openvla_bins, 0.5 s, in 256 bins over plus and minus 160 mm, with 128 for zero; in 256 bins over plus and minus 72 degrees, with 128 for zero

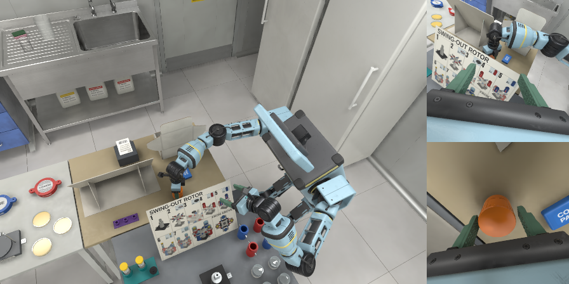R -200 270 1613, -4 63 78, -2 -78 63, 72. L 69 222 1247, -68 -16 72, 66 -56 49, 81. Base. Camera 1483, 5 -62 -78

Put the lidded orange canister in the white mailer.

128 128 128 132 66 50 167 128 128 128 128 128 128 188 128 128 128
